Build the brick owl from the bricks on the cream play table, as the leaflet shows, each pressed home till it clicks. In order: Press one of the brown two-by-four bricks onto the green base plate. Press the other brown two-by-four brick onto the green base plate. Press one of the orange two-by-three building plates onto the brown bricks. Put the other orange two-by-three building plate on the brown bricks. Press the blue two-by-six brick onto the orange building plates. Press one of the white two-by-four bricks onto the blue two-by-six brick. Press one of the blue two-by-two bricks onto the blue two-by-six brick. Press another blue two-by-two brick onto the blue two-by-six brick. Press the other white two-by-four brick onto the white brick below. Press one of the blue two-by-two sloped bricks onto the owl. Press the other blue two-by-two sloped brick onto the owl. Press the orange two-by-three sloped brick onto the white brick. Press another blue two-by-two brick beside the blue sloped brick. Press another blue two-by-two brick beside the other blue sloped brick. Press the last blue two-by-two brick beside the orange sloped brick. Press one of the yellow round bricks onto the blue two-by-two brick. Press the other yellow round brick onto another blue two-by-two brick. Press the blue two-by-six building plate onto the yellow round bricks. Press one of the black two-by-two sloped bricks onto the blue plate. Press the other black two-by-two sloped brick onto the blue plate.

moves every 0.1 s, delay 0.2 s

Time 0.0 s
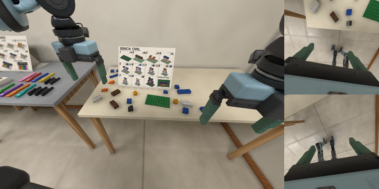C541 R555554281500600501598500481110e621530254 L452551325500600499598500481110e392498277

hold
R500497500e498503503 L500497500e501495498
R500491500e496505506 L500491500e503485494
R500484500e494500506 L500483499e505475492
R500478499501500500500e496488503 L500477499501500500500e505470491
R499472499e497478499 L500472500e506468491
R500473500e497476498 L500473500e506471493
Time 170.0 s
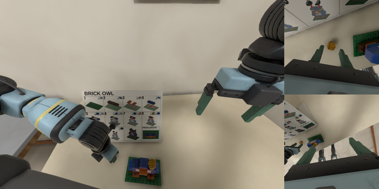C541 R556556289500600500598500481110e620536261 L463633286500600500585500447050e394545300

L500501500
L500506500500501500500
L499513500500502500500
L499518499499502500500
L499518500500502500500
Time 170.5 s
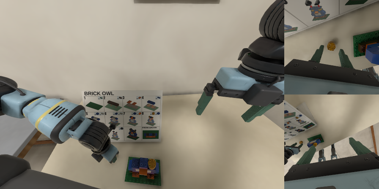C541 R556556290500600500598500481110e620536261 L463635286500600500584500446050e394547300

L499514500e498513499
L499508500500500500471e496513497
Le497508497
L500501500
hold
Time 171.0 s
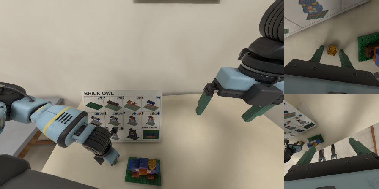C541 R556556289500600500598500481110e620536261 L462642286500600500583500444042e394553299

hold
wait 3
L500499500
L500493500
L501483500500502500500
L506467498500508500500
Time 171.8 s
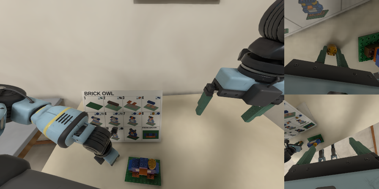C541 R557556290500600500598500481110e620536261 L462641286500600500583500444030e393553299

L512455496500516500500
L520449494500528500500e517465508
L526449492500537501500e526460512
L529452491500539501500e531463511
L529457489500537500500e530469509
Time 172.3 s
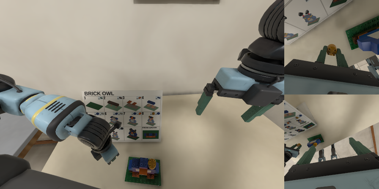C541 R557556290500600500598500481110e620537261 L469621284500600500562500421030e399538302

Re500497499 L533466489500535500500e535475509
L535480488499532500500e541485510
L535495489499525500500
L531507491500517500500
L521511494500509500500
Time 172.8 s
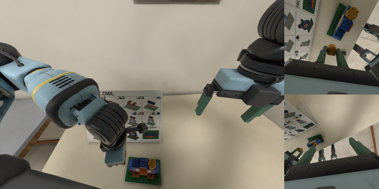C541 R557556290500600500598500481110e620536261 L486603278500600500501500400030e419526307

L511509496
L504505499
L501502500
hold
hold
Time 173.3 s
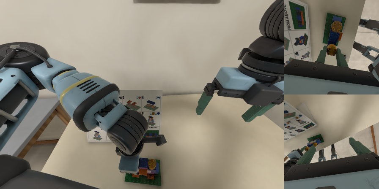C541 R556556289500600500598500481110e620536261 L494607276500600500490500401030e428529309

L501508500
L501516500500500499500
L502516500
L502511500
L501507500
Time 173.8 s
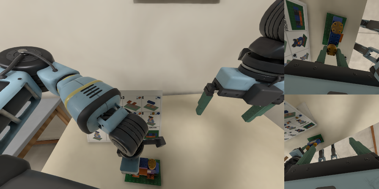C541 R556556289500600500598500481110e620536261 L494612276501600500490500401030e429532310

L500505500
L500506500
L500507500
L500508501
L500508501
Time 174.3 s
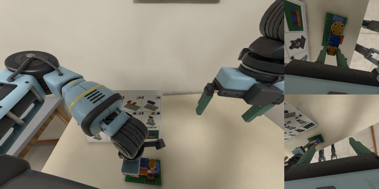C541 R556556290500600501598500481110e620536261 L495615276501600500490500401030e430535310

hold
hold
L500505500
L500502500
L500501500
hold
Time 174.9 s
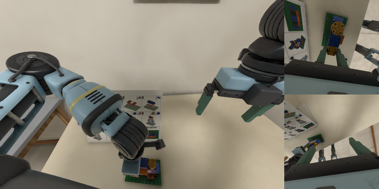C541 R556556289500600500598500481110e620536261 L495615276501600500490500401030e430535310

hold
hold
L500501500500500500520
hold
hold
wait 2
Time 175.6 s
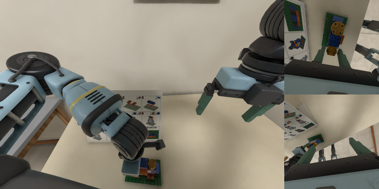C541 R556556289500600500598500481110e620536261 L495615275501600500489500401050e430535310

hold
L500498501e501496499
L500490500e500491498
L499481500e495484497
L496471503e488480495
L491464507500499500500
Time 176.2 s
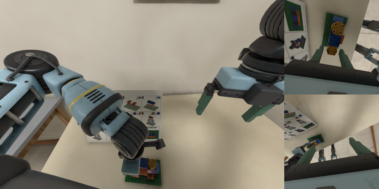C541 R556555289500600500598500481110e620536261 L495612275501600500490500401050e429531310

L477469517500498500500
L463477527500496500500
L454480534500493500500
L451480536500491501500e436499472
L450480537500489501500e442501468
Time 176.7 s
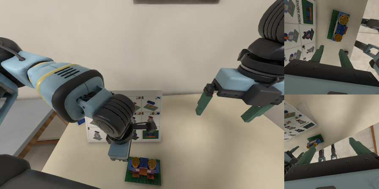C541 R557556290500600500598501481110e620536261 L483598285501600500494500400050e405525302

L450479538500489500500e450504466
L450479538500489500500e457506467
L450480538500489501500e466508471
L450480538500488501500e473507474
L449480538500488501500e478507477
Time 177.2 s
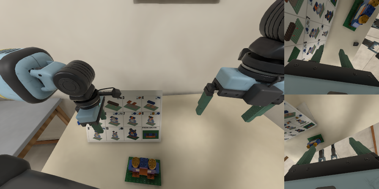C541 R557556290500600501598501481110e620536261 L454585307501600500516500401050e379528285

L450480538500489501500e484505482
L450480539501489501500e488504486
L452481537501489501500e493502491
L455483534500490501500e497499495
L463489528500492501500
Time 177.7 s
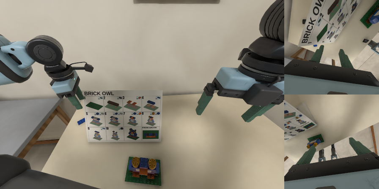C541 R557556290500600501598500481110e620536261 L430575325501600500534500406050e370531275

L472497522501493501500
L480516517501493501500
L485536513500492501500
L487552511500490501500
L488561510500489500500e498515501
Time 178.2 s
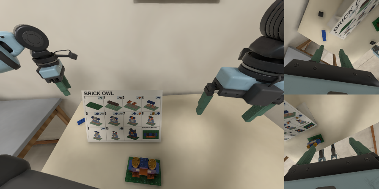C541 R556556289500600501598500481110e620536261 L414576337501600500547500412050e369533275

L488564509500489500500e499513502
L488564509501489500500
L489563510501491500500
L489562510501492500500
L490554509501495500500
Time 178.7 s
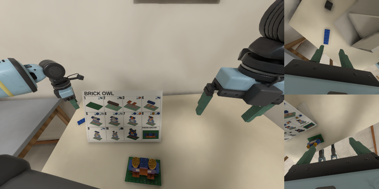C541 R556556290500600500598500481110e620536261 L407613343500600500565499424050e369542277

L492543506500497500500e508509511
L495529504e507505509
L497518503
L499509502
hold
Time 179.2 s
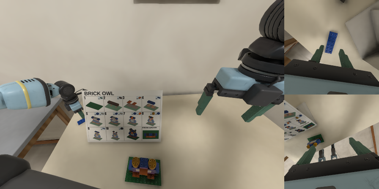C541 R557556290500600501598500481110e620536261 L403633346500600499569499427050e373547282

hold
hold
hold
L499508499
L499516499500502500500
L499521500
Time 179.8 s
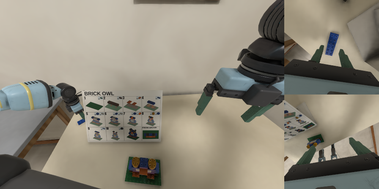C541 R557556290500600500598500481110e620536261 L403634346500600500569500427050e373548282

L499520500501502501500
L500516500
L500510500
hold
hold
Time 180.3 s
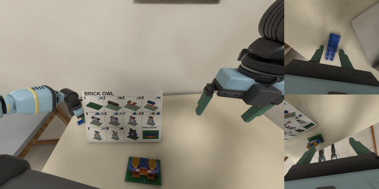C541 R557556290500600500598500481110e620536261 L402644346500600500567501425050e375552284

hold
L500500500500500500471
hold
hold
hold
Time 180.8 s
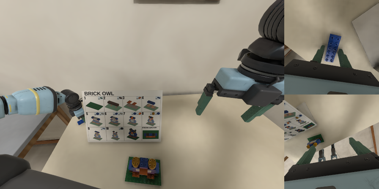C541 R557556290500600500598500481110e620536261 L402645346500600501567501425031e375552284

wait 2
L500498500
L500491500
L500480500
L502462500
L505447499e492482491
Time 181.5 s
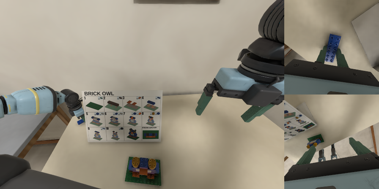C541 R557556290500600500598500481110e620536261 L402642346500600501567501425031e374550283

L507439499499500499500e493479491
L509437500e495481492
L509436500e498482496
L509436500e502482498
L509436500e503481500
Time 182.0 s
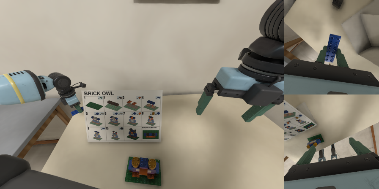C541 R556556290500600501598500481110e620536261 L406608346500600501567500425031e370540278

L510436500e506481504
L512440500e508479505
L516447500
L525462500
L535480499
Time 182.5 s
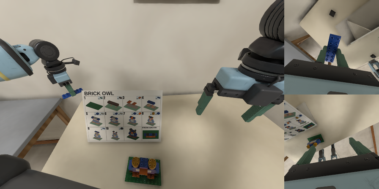C541 R557556290500600500598500481110e620536261 L412576346500600500567500426031e373530279

L549492497500502500500
L559498495500504500500e524488520
L564500492500509500500e528486521
L564499489500514500500
L563500485500516500500
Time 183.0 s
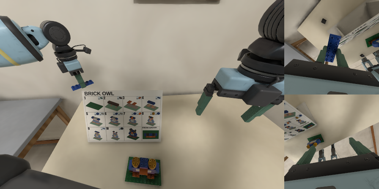C541 R557556290500600500598500481110e620536261 L435570344499600500563501423031e385523289

L562501482500517499500e532492519
L561504480500518499500e533491517
L558509478500518500500
L554521477500517500500
L549532477500517499500
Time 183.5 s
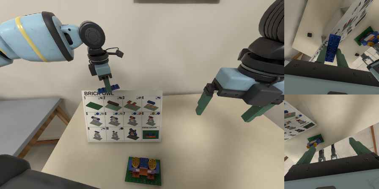C541 R556556290500600500598500481110e620536261 L469571335500600500536501407031e403519299

L544540476500518499500e531511515
L540543475500518500500
L538544474500517500500
L536542474500515500500
L531537476500511500500
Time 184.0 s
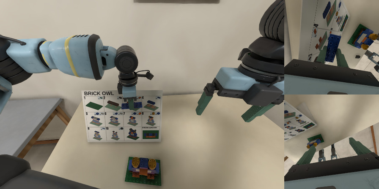C541 R556556289500600500598500481110e620536261 L494590321499600500504500400031e420526307

L526530481500506499500e527512506
L518520487500503499500
L510511492
L504505497
hold
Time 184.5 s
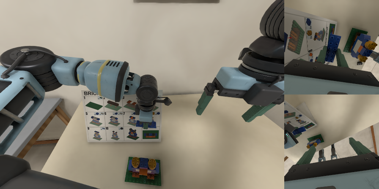C541 R556555289500600500598500481110e620536261 L507606311500600500489500401031e432532310

hold
L500500500
B499500500
B491499500
B477498500
B462498500
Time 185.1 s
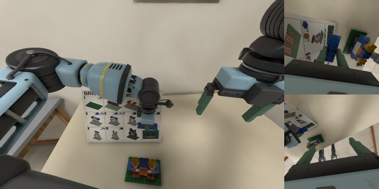C541 R556555289500600500598500481110e620536259 L508607310500600500489500401031e432532309

B450497499
B444497499
B446497499
B453497500
B465498500
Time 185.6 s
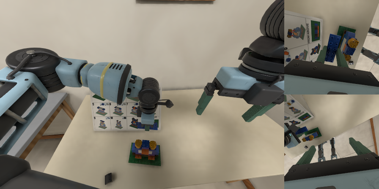C541 R556555289500600501598500481110e620536258 L508607310500600500489500401031e432532308

B481499500
hold
hold
hold
hold
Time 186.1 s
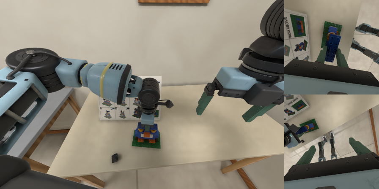C541 R556555289500600501598500481110e620536260 L508607310500600500489500401031e433532310

hold
hold
hold
hold
hold
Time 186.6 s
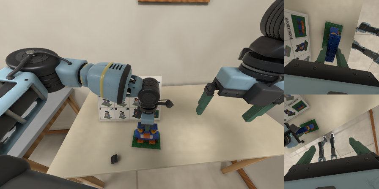C541 R556555289500600500598500481110e620536261 L508607310500600500490500401031e433532310

hold
L500505501
L499510501
L499510501
L500505501
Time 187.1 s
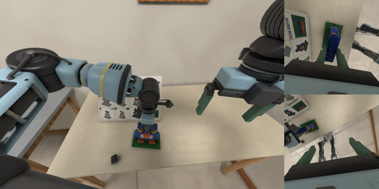C541 R556555289500600500598500481110e620536261 L508609310500600500490500401031e433533310

L501503500
L500503500
L500504500
L500504500
hold
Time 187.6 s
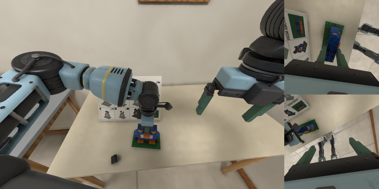C541 R556555289500600500598500481110e620536261 L508611311500600500489500401031e433535311

hold
L500503500500500500514
L500503500500500500509
hold
hold
hold
